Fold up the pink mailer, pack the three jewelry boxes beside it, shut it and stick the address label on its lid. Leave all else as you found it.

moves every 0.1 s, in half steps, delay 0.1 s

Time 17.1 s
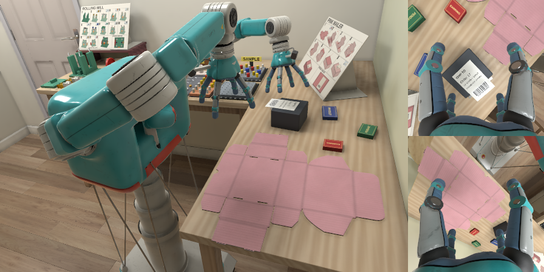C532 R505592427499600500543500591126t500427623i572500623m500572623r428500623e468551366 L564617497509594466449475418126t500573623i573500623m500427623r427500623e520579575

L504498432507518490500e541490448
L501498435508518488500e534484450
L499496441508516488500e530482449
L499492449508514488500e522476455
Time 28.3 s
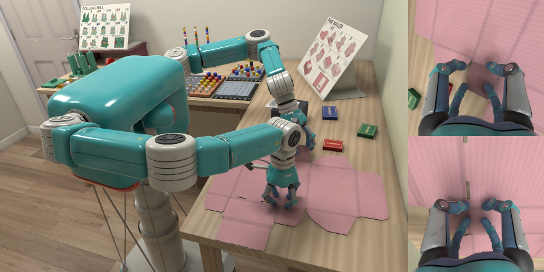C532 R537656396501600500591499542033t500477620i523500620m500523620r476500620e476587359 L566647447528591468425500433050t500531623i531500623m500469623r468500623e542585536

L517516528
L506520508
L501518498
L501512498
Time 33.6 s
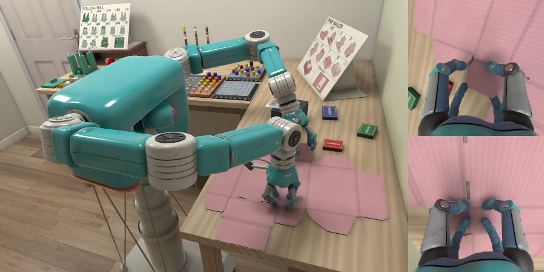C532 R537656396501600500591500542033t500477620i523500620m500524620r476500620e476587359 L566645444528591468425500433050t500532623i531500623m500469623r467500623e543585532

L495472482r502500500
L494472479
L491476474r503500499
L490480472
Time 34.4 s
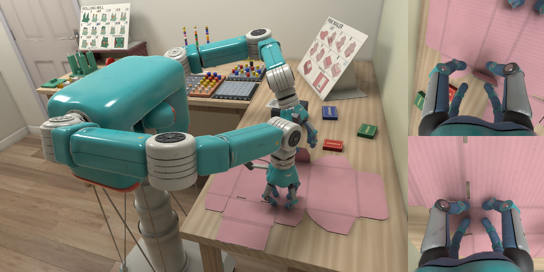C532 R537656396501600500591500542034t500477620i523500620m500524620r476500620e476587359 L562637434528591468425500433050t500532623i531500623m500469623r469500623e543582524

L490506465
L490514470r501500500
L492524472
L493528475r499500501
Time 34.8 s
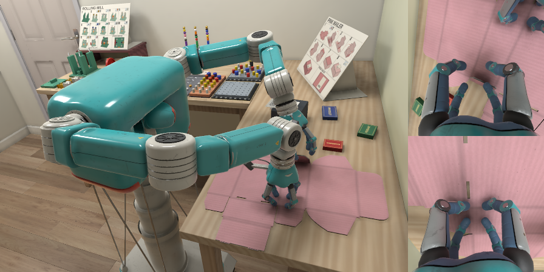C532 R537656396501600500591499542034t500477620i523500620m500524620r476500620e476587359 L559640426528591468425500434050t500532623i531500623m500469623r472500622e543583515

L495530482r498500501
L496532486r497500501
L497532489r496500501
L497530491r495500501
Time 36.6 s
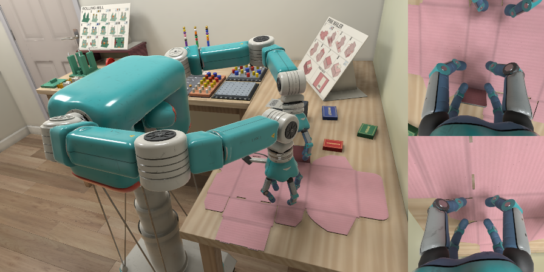C532 R537647391511599501593489535049t500469623i531500623m500531623r469500623e473582354 L555642426499594465413482454050t500532623i531500623m500469623r468500624e544587517

R501486423517532453500e420496413 L477534485498516512500
R500488439512522466500e440496442 L487528496499506504500
R499492456508512481500e461502465 L496526501
R501494477 L498524501500500500500
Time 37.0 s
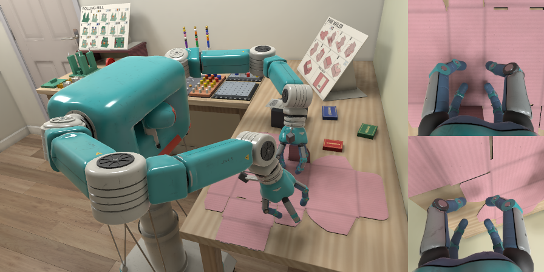C532 R538645376540591505590459513050t500468623i531500623m500531623r469500623e457580336 L550650424487593465411473463050t500532623i531500623m500469623r468500624e544595513

L500522500
Lr499500500
L499514502
hold
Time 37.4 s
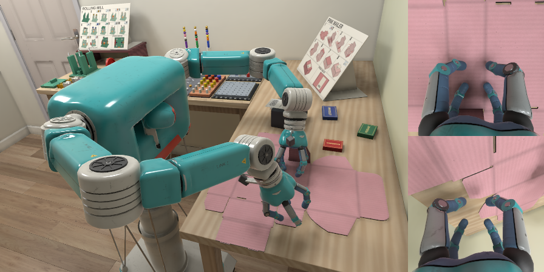C532 R538644375542591506590458512050t500468623i531500623m500531623r469500623e455581334 L551652423487593465411474463048t500532623i531500623m500470622r470500623e543596513

Lm500497502r497500501
R500500500 L498514501
R499510498 L498522501m500496502r496500501
R499520496 L498530501
R501520496 L498532501r495500502
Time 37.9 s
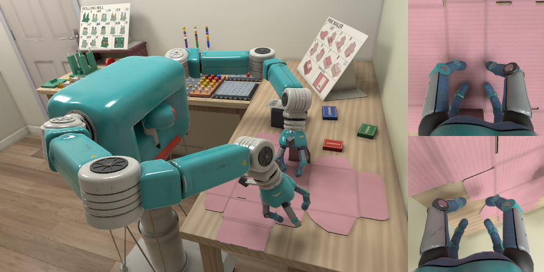C532 R538646374542591506590458512050t500468623i531500623m500531623r469500623e455581334 L551652423488593465411474463048t500532623i531500623m500470622r470500622e543596513

R503516497 Lm500495503
R502518499
R502520499 Lm500494504r494500503
R502518499
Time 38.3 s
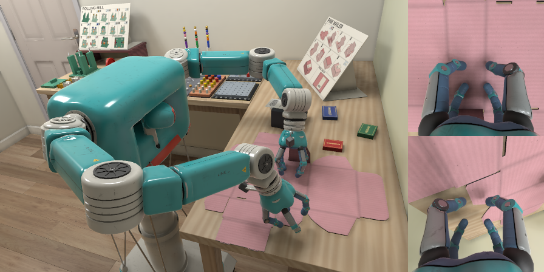C532 R538650374542591506590458512050t500468623i531500623m500531623r469500623e456584334 L551652423488593465411475463048t500532623i531500623m500470621r470500622e543596513

R502512499
R505504504 Lm500493505r493500504
R507500511
R508500515 Lm500492505r492500504
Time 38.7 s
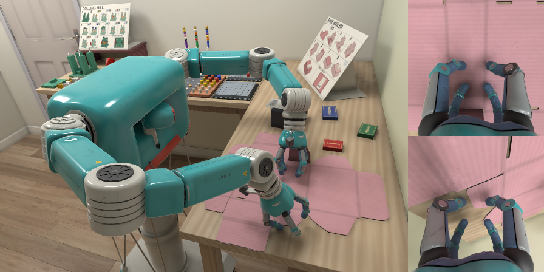C532 R538652375542591506590458512049t500469623i531500623m500531623r469500623e456585334 L551652423488593465411475463048t500532623i531500623m500470622r470500622e543596513

R508498515 Lm500491504
Lr491500503
hold
Lm500490504r490500503
Lm500489504
R501500502
R499498491 Lm500488503r489500502
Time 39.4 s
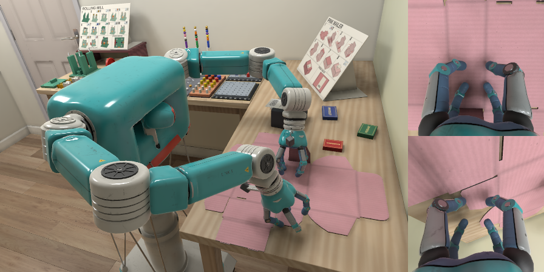C532 R539652377542591505590458512050t500468623i531500623m500531623r469500623e458585336 L551652423489593465411475463048t500532623i531500623m500470623r470500623e543596513

R495498482
R495504482 Lm500487503r488500502
R500510494500500500500
R505508504 Lm500486504r487500503
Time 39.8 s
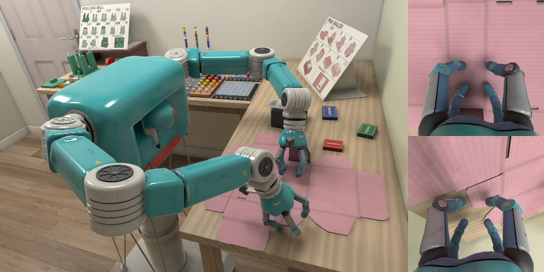C532 R538652374542591506590458512050t500468623i531500624m500531623r469500623e456585334 L551652423489593465411475463048t500532623i531500623m500470622r470500623e543596513

R508506509
R509504513
R508502515t500497501 Lm500485504r486500503
R505502510
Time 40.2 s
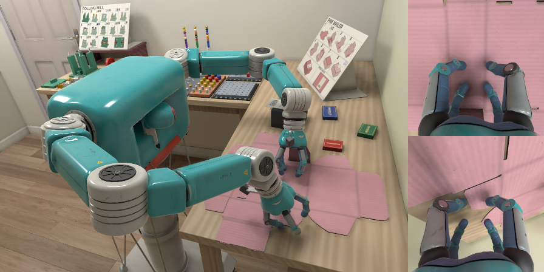C532 R538653376542591505590458512048t500470623i531500624m500531623r469500623e457586335 L551652423489593465411475463048t500532623i531500623m500470622r470500623e543596513

Rt500497501 Lm500484504r485500503
Rt500497501
Lm500483504r484500503
Rt500497501
R503502509 Lm500482504
R504500516t500496501 Lr483500503
R504496516 Lm500481504
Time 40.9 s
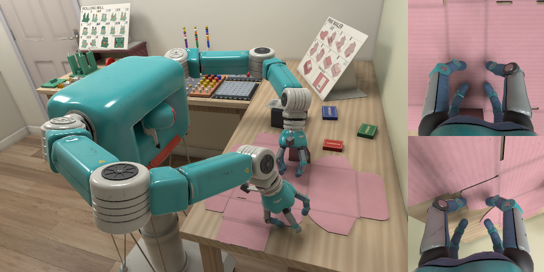C532 R539652377542591505590458513050t500468623i531500624m500531623r469500623e458586336 L551652423489593465411475463048t500532623i531500623m500470622r470500623e543596513

R502492515 Lr482500503
R502490513 Lm500480504
R503486511t500502500e501488502 Lm500479504
R505480512t500504499e501484502
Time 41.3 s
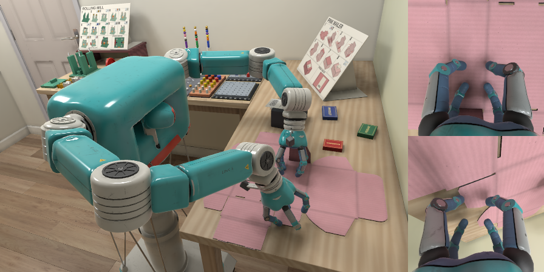C532 R539651378542591505590458513055t500463624i531500624m500531623r469500623e458585336 L551652424488593465411475463048t500532623i531500623m500470623r469500623e543596513

R506474514504500499500t500505499 Lm500479503r483500503
R505472516509500497500t500507499 Lm500479503
R507470517516500495500t500508499 Lm500478503
R509472519523500492500t500508498
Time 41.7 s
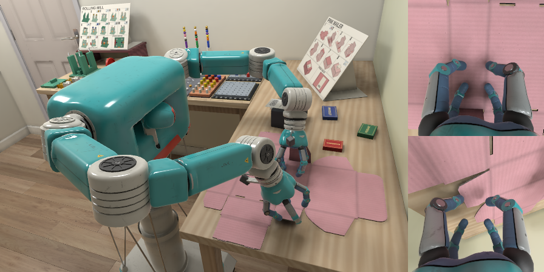C532 R539646379542590506590457512055t500463624i531500624m500531623r469500623e458582336 L551652423489593465410475463049t500532623i531500623m500469623r467500623e543596513

R510474522528500490500t500508498
R511480524528502490500 Lr485500504
R511484524528502490500t500505500
R513488527528500490500t500501501
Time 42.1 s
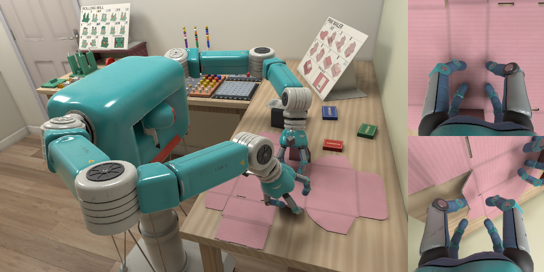C532 R540639383548585523586450503046t500472621i531500624m500531623r469500623e454584333 L551652424489593465410476463051t500532623i531500623m500468623r467500623e543596513

R515494527528500490500t500499501
R514498529521500492500t500496501 Lr486500503
R515504532514500494500t500495502
R515512532t500493502
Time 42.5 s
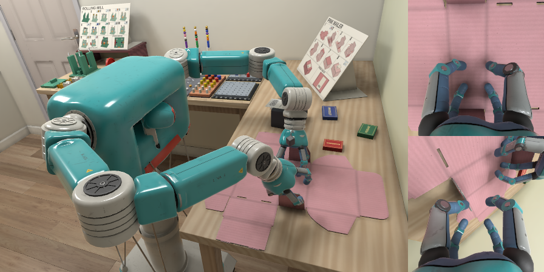C532 R542637388553577536583445495043t500475621i531500624m500531623r469500623e453588332 L551652424489593465410476464051t500532623i531500623m500467623r467500623e543596513

R514522529t500492503e522504517 Lm500481502
R513530527t500491503e520506517
R511526524t500494501 Lr487500503
R509532517
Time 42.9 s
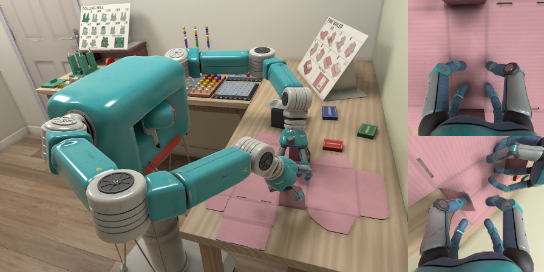C532 R545640395554575538583444493050t500468624i531500624m500531623r469500623e457590335 L551652424489593465410475464051t500532623i531500623m500467623r467500623e543596512

R507534512 Lm500482503
R505532510t500499500
R506528508
R505518504t500500499
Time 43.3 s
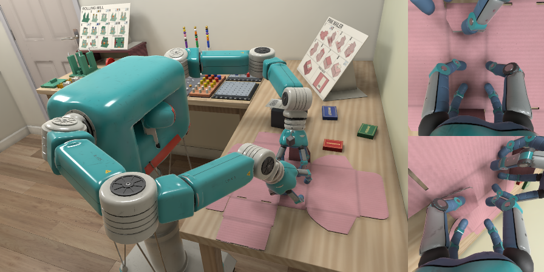C532 R546648399554575538583444493052t500466624i531500624m500531623r469500623e460594337 L551652424489593465410475464051t500532623i531500623m500467623r467500623e543596512

Rt500501500 Lr488500503
Lm500483503
hold
R502498499
R499468489
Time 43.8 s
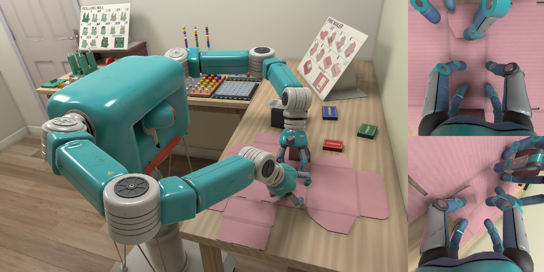C532 R546649399554575538583444493049t500469623i531500624m500531623r469500623e460595338 L551652424489593465410476464051t500532623i531500623m500467623r467500623e543596512

R496434480
R491418468 Lm500484503r489500503
R482426469498500501500t500501500e473452479
R458466508482502511500
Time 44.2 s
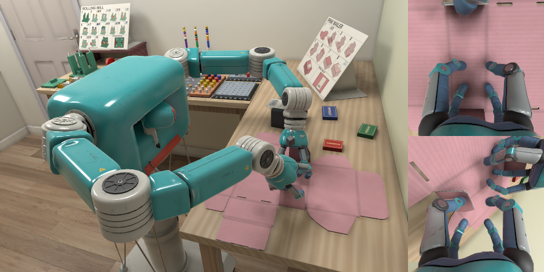C532 R545636394554575538583444493051t500467624i531500624m500531623r469500623e455586334 L551652424489593465410476464051t500532623i531500623m500467623r467500623e543596512

R433506555464504520500
R422524577455506524500 L493536502
R420528576455506524500 Lr490500503
R419528573454504526500e563456586 Lm500485503
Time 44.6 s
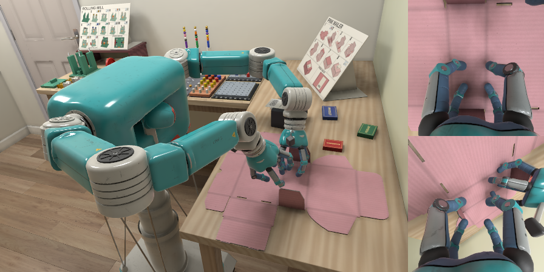C532 R532636403545587519589454502050t500468624i531500624m500531623r469500623e460578339 L551652423489593465410475464051t500532623i531500623m500467623r467500623e543596512

R421528574456504528500e566462604
R420528576456504528500
R418528575456504528500
R418528575457504531500
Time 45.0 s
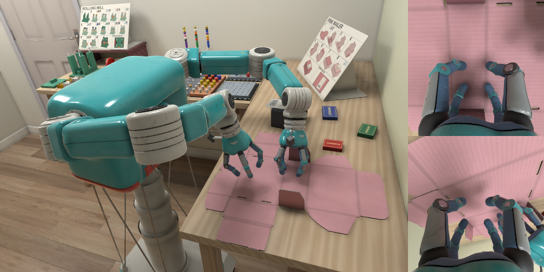C532 R514643418527595487596474512050t500468624i531500624m500531623r469500623e474570361 L551652423489593465410475464051t500532623i531500623m500467623r467500623e543596512

R423528573462504530500 Lr491500503
R438524558472504523500 Lm500486503
R454518540486502512500
R477518520e505510533
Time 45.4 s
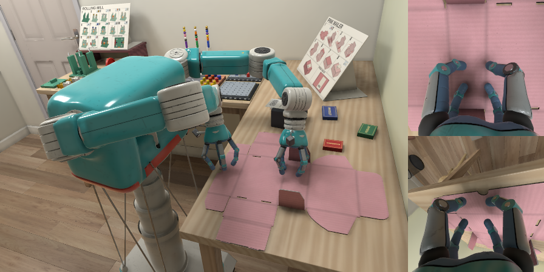C532 R496649434507591459599499513050t500468624i531500624m500531623r469500623e483573390 L551652423489593465410475464051t500532623i531500623m500467623r467500623e543596512

R494520506499500502500e502504515
R502516501e502510507
R504512499e502510501 Lr492500503
R507506496i501500500 Lm500487503
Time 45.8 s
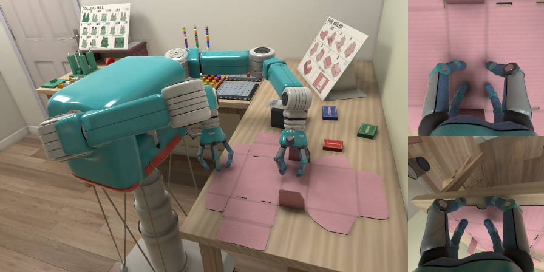C532 R494652436506590458599500513050t500468624i531500623m500531623r469500623e483574392 L551652423489593465410475464051t500532623i531500623m500467623r467500623e543596512

R513504491
R517502491i504500501
R519500491i505500501 Lm500487502r492500502
Ri506500502 Lm500488502
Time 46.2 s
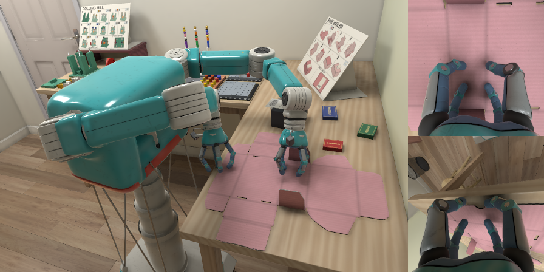C532 R495653435505591458599500513050t500468624i529500622m500531623r469500623e483575391 L551652423489593465410476464051t500532623i531500623m500467623r467500623e543596513

hold
Ri505500502 Lr493500503
Ri506500502
hold
R512500495 Lm500489503
R511498491504502495500i507500502
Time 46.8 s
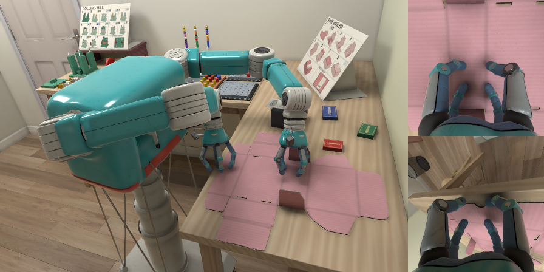C532 R496652435505591458599501514050t500468624i530500622m500531623r469500623e483575391 L551652423489593465410476464051t500532623i531500623m500467623r467500623e543596512

R509498486522502477500
R503498482541502460500
R502502480554502452500 Lm500490503r494500503
R503506484556494454500i500500501
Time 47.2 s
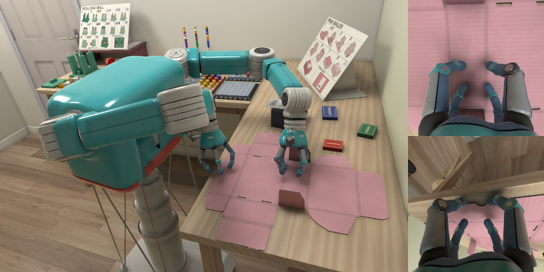C532 R495652433518594472598485513050t500468624i536500624m500531623r469500623e482572381 L551652423489593465410476464051t500532623i531500623m500467623r467500623e543596512

R516504490540462472500i497500500
R525502495517428491500i495500499e468496427
R517496507502418499500i495500499
R505488516499428498500t500497501i496500499 Lm500491503
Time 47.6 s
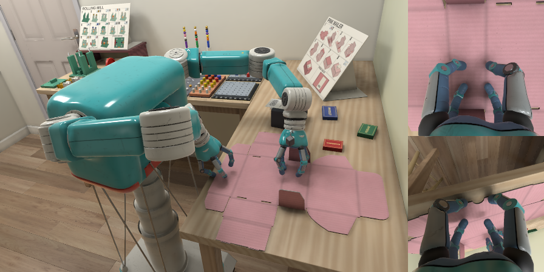C532 R497652433536592511585462537049t500469623i536500624m500531623r469500623e474572360 L551652423489593465410476464051t500532623i531500623m500467623r468500623e543596512

R507480511501456498500t500499500i497500499 Lr494500503
R512472502501482498500
R518468495t500503499
R523466492t500505499 Lr494500503
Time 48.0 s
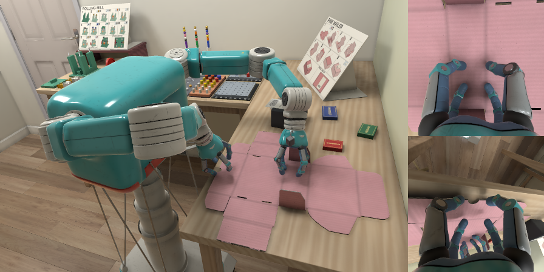C532 R497649435532592520572462558055t500463624i532500623m500531623r469500623e472569358 L551652423489593465410476464051t500532623i531500623m500467623r468500623e543596512

R533464489501500498500t500508499 Lm500492503
R540466487t500511498
R546468485t500515498 Lm500493503
R553472485t500520497
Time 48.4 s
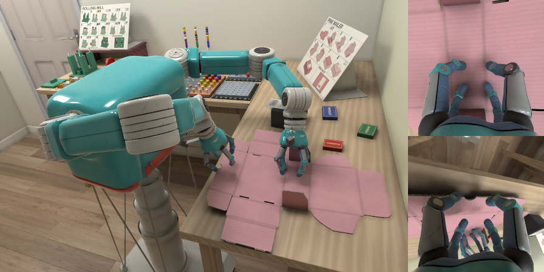C532 R501642433531593520573463557061t500457624i532500623m500531623r469500623e470564356 L552652423490593464410476464053t500532623i531500623m500466623r470500624e543596513

R544480486t500508499 Lm500494503r492500502
R540484485t500499500e495494496 Lm500495503
R543490484t500495501
R545494484 Lr491500502
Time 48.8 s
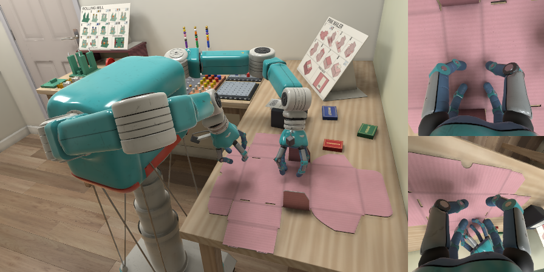C532 R512638430533592520572461558047t500471623i532500623m500531623r469500623e469563356 L551652423490593464410476464052t500532623i531500623m500466623r470500624e543596513

R543500484 Lm500496503r491500501
R540508485
R535512488
R528512490 Lm500497503r490500501
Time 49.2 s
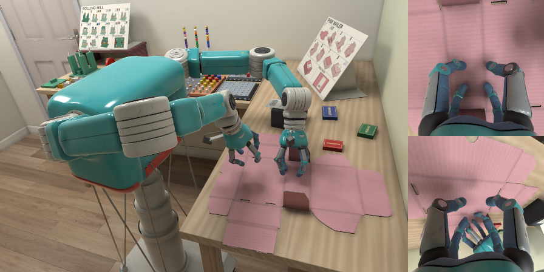C532 R519638427533592521572461558050t500469623i532500623m500531623r469500623e469565355 L551652423490593464410476463052t500532623i531500623m500466623r469500623e543596513

R524512491
R521514492 Lm500498502
R517516493
R514514494
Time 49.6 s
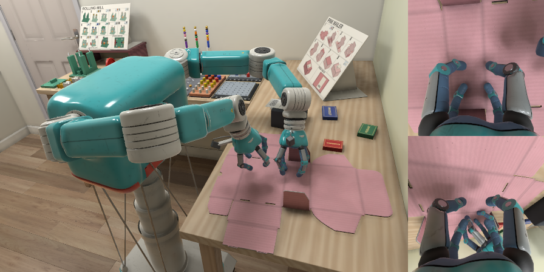C532 R525641425533592521572461558050t500468623i532500623m500531623r469500623e471569355 L552652423490593464410476463052t500532623i531500623m500467623r469500623e543596513

R511512497 Lm500498503
R509510499 Lm500499503r490500502
R505506497
hold
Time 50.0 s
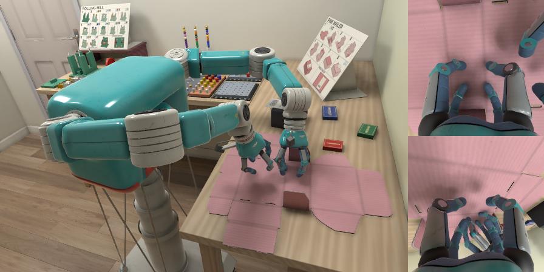C532 R527644424533592521572461558050t500468623i532500623m500531623r469500623e472571356 L552652423490593464410476463052t500532623i531500623m500466623r469500623e543596513

Lm500500503
hold
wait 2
Lm500501504
R502498499 Lr489500503
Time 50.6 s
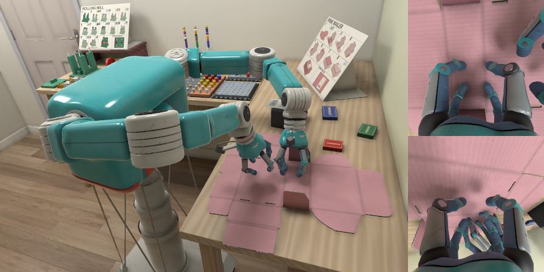C532 R527645424533592521572461558050t500468623i532500623m500531623r469500623e472571356 L552652423490593464410476463052t500532623i531500623m500467623r469500623e543596513

Lm500501503
Lm500501503
hold
R502498501 Lm500501502r490500502
R502496501
R498478501e497482503
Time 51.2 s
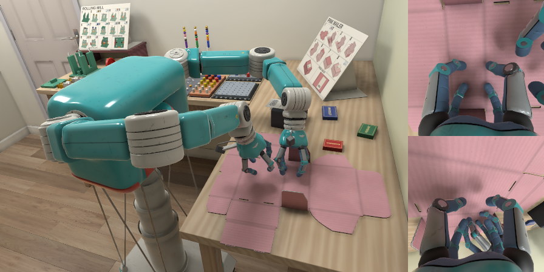C532 R527645424533592521572461558050t500468623i532500623m500531623r469500623e472571356 L551652423490593464410476463051t500532623i531500623m500468624r468500623e543596513

R493460502
R493452504
R488458505496496501500
R474482509479480502500
